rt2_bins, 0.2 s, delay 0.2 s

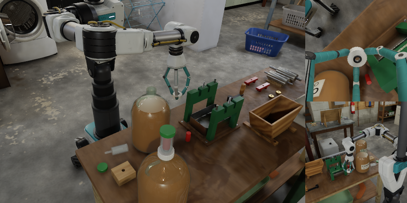R 447 132 127, 11 4 -99, 98 19 11, 38, tips 0 -23 198, 23 14 199, -23 13 199. Camera 1047 -574 750, -59 55 -59, 67 75 2

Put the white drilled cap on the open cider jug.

0 136 101 161 125 134 129 222 128 128 128 128 128 128 128 128 128
